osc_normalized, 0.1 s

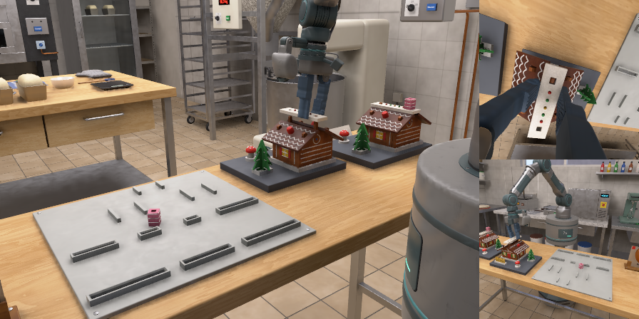R 442 -435 984, 8 12 -99, 55 83 14, 34. Base. Camera 186 632 1236, 36 -87 -33, -93 -37 -3

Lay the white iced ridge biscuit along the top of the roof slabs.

[0.001, 0.003, -0.017, 0.000, 0.000, 0.000, 0.35, 0.000, 0.000, 0.000]
